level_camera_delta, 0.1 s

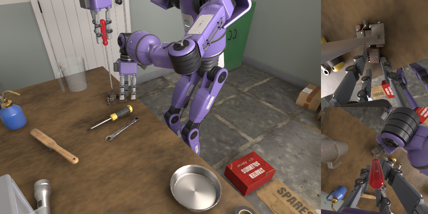R -236 299 874, 0 100 1, 82 0 -57, 18. L -160 586 882, -7 97 -23, -28 20 94, 30. Camera 612, 0 60 80, 100 0 0

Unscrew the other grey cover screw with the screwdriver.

R498495501500522500482 L500503499500500499494
